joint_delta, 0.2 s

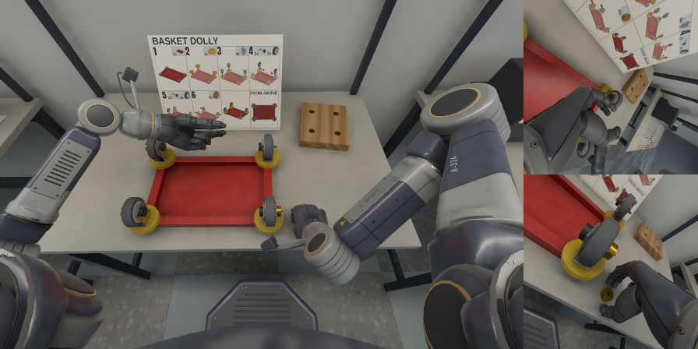R joints 19 83 -139 132 19 -87 135, 299 -99 15, 0 0 -100, 100 0 0, 40, tips 15 19 124, 24 74 125, 6 75 126, -10 40 66, -21 39 60. L joints 66 58 -76 99 101 -64 96, 491 106 212, 0 -100 0, -49 0 87, 30, tips 15 -24 124, 24 -69 125, 6 -69 125, -10 -40 66, -22 -39 59. Torso joints 552. Base. Head 0 57. Camera 103 1 599, 54 0 -84, 0 -100 0

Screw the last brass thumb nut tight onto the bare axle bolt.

R500500499499500500500490t500505500i500495500m500494500l499500500 L500500500500500500500499t501500500i500499500m500500500r500500500l500500499 B500500500
